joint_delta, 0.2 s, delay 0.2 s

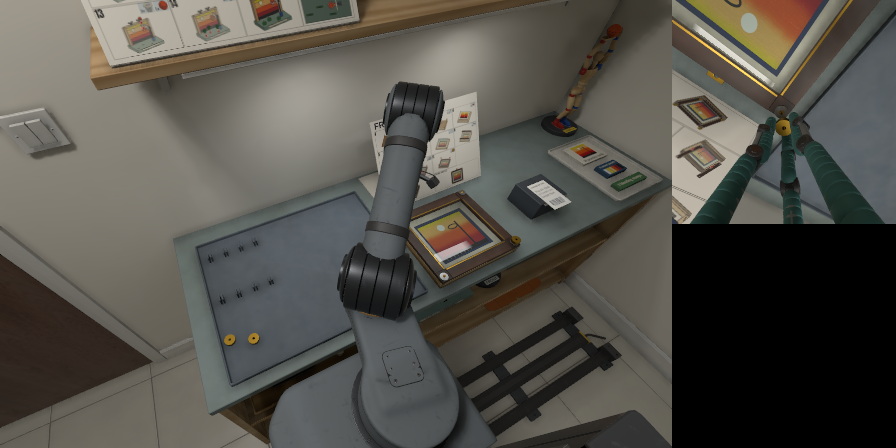R joints 12 29 52 86 -13 49 -134, 537 -319 75, 0 0 -100, -98 17 0, 24. Torso joints 754. Base. Head -26 50. Camera 9 135 823, 58 -28 -77, -43 -90 0

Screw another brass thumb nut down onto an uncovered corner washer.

R509502509498503492492491 B500500500 E500500
